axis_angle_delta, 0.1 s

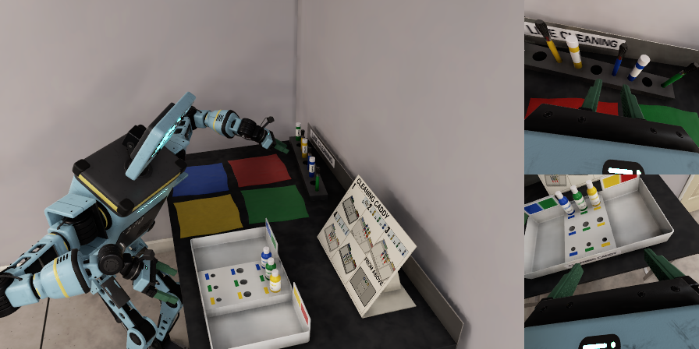R 467 -272 153, 61 48 -64, 62 -78 0, 110. L 378 674 143, 66 50 -57, 60 -80 -1, 35. Base. Camera 1243 -1085 1216, -42 74 -53, 88 48 -2

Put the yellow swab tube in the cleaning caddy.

right position: 0.0 0.0 0.0; rotation: -0.87 -0.44 -0.23 0.1
left position: -2.2 4.4 -0.4; rotation: -0.01 -0.01 1.00 3.7
base: 0.0 0.0 0.0
